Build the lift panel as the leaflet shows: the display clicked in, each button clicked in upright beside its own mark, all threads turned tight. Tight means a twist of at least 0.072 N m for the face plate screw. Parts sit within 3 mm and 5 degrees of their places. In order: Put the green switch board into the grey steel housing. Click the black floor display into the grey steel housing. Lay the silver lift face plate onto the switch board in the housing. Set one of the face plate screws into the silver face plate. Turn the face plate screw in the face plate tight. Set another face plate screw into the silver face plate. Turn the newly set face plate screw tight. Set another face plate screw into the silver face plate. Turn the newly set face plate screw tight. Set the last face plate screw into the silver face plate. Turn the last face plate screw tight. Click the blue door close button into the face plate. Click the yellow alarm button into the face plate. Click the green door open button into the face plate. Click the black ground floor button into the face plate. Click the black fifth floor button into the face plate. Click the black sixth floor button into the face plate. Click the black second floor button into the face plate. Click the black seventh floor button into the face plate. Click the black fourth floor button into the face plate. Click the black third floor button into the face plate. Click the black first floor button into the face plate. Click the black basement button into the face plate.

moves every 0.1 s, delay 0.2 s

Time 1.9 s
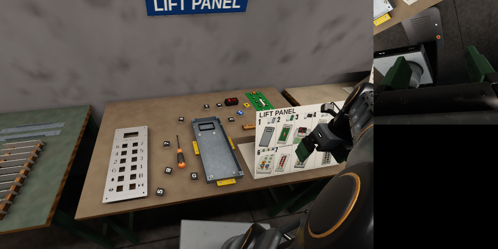C546 R600608314500600500600500495094e544541253

hold
R500497500
R500491500e500491500
R500483500e500482500
R500477500e500478500
R500475500e500479500
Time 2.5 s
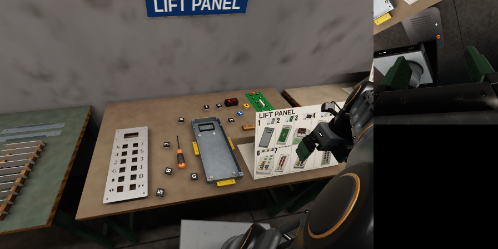C546 R600607314500600500600500495094e544541253

R500477500e500479500
R500479500e500479500
R500480500e500479500
R500484500e501479501
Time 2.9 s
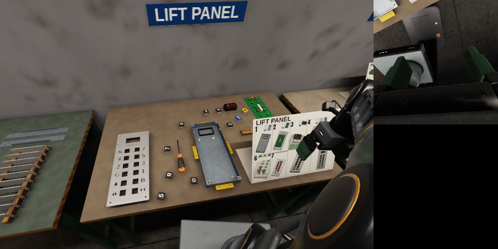C546 R600606314500600500600500495094e544541252

R500493500e501486501
hold
hold
hold
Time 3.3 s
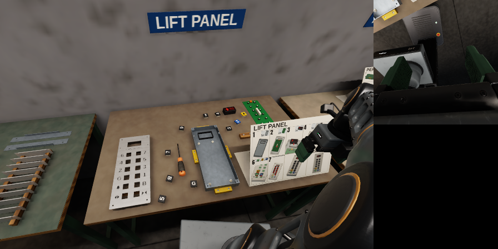C546 R600608314500600500600500495094e544541253

hold
hold
B505500502
B514500505
R500500502 B525500509
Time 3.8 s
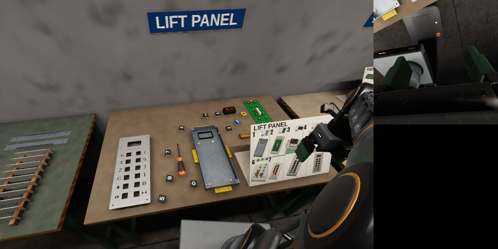C546 R600608314500600500600500495094e544541253

B534500513
B543501516
B551501520
B558501521
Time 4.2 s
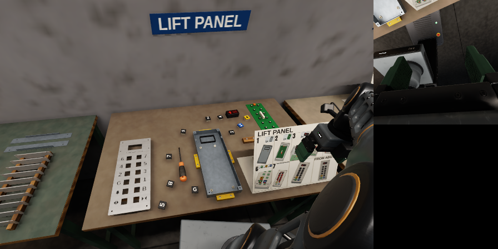C546 R600608314500600500600500495094e544541255

R500500502 B563501522
B565501523
B566502524
B566502525
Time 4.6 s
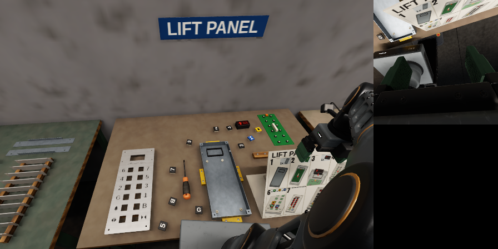C546 R600608314500600500600500495094e544541256

B564502522
B560501519
B555501518
B547501517
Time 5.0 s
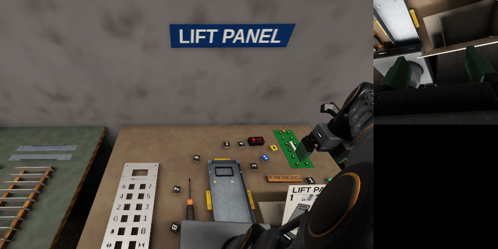C546 R600608314500600500600500495094e544541256

B538501514
B528500509
B519500505
B508500503
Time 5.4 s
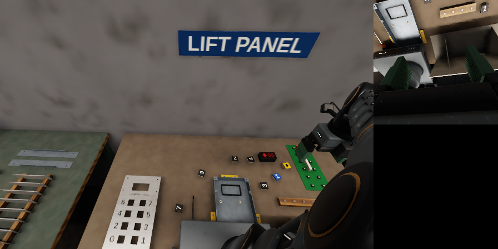C546 R600608314500600500600500495094e544541254

hold
hold
hold
hold
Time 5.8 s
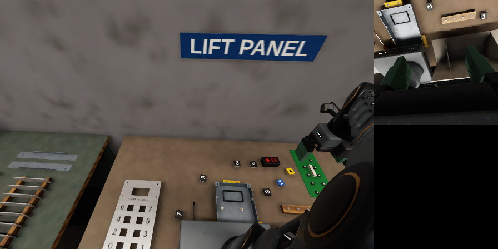C546 R600607314500600500600500495094e544541253

hold
R506507503500500500460
R514515508500500500460
R524526515500500500460
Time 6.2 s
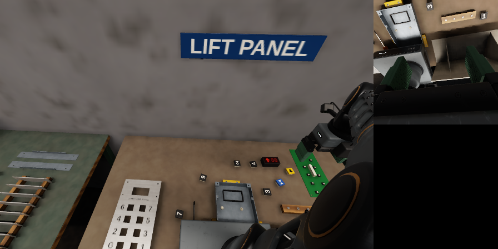C546 R601608314500600500600500495094e545541254

R532535519
R536540520500501499460
R537541521501501499460
R537541521501500499460
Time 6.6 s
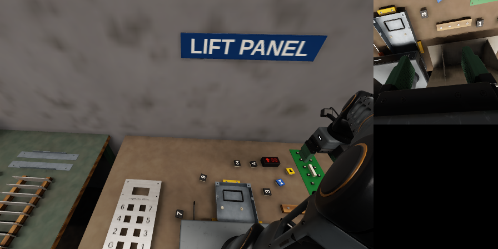C546 R612620321499600499600501495073e557543266

R537541521500500499468
R537541522
R537541522501501500500
R537541521
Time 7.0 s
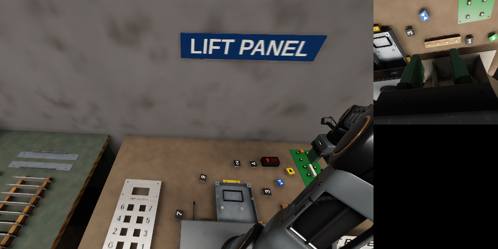C546 R628638330500600499600500494037e574550281

R537540521
R537541521
R537541521
R537540521
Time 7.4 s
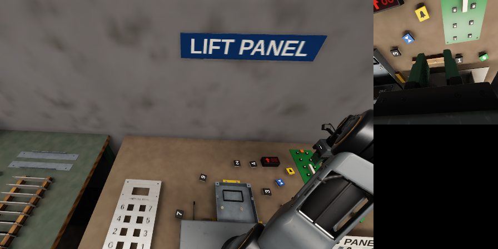C546 R644656339499600500600501494028e590565293

R535538521501501499500
R527530516
R518520510
R509509505
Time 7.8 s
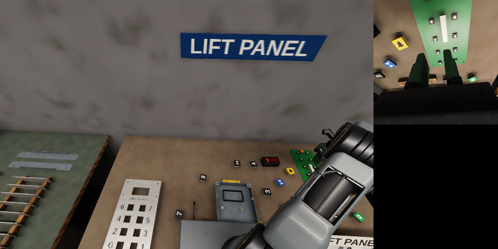C546 R659673347499600500600501493028e601585300

R503502502500500499500
hold
hold
R498511499
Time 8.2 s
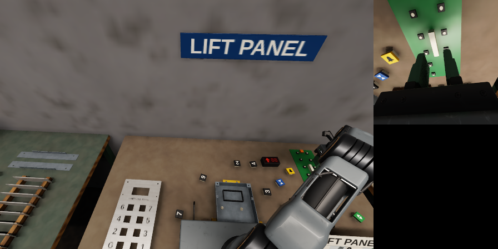C546 R662677349500600500600500493028e603589302

R497523499
R497528499
R499526499
R499520499
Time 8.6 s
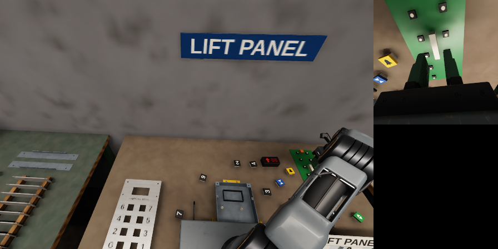C546 R661684349500600500600500493028e604592303

R500511500
R500505500
R500505500
R500504500
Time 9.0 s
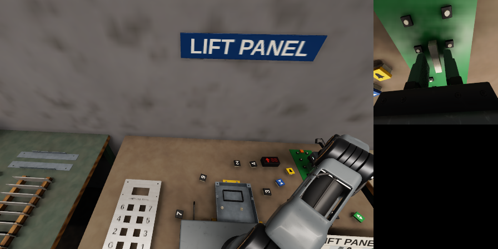C546 R661691348500600500600500493028e605596303

hold
hold
R500500500500500500472
hold
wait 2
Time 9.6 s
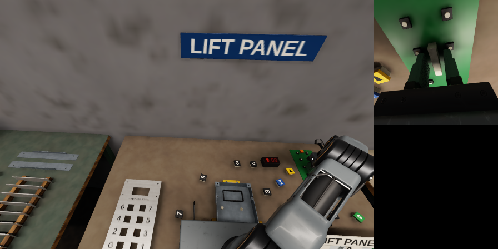C546 R661692348500600500600500493028e605596304

hold
hold
hold
hold
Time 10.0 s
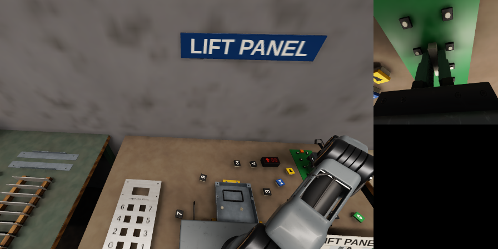C546 R661692348500600500600500493011e605596303

R500494500
R499483500
R495473499
R487469498
R471474495
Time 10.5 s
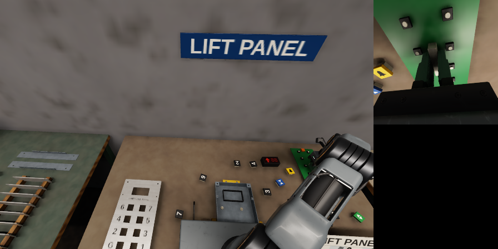C546 R660686348500600500600500493011e603592303

R453486493
R442494491
R439497490
R437498490
